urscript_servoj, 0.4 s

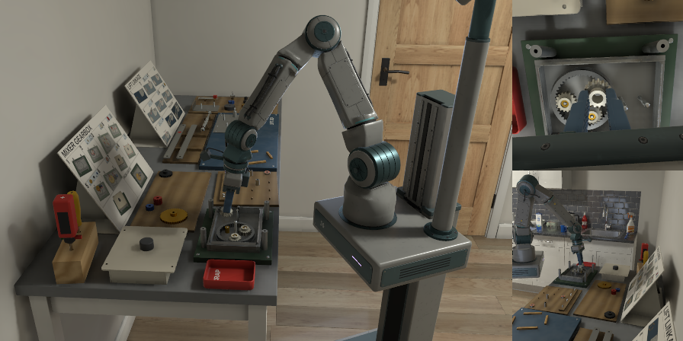R joints -104 -31 -116 131 -55 36 49, 435 -155 109, 17 -7 -98, -36 -93 0, 20. Torso joints 558. Base. Camera 823 1069 842, -33 -84 -44, -93 36 1
servoj([-1.8109, -0.5460, -2.0222, 2.2812, -0.9552, 0.6253, 0.8527])
rq_move(209)
set_torso([0.558])
set_base([0.000, 0.000, 0.0000])

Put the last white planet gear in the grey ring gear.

servoj([-1.9342, -0.5767, -2.1394, 2.3146, -1.0816, 0.5533, 1.0010])
rq_move(255)
set_base([0.000, 0.000, -0.0001])
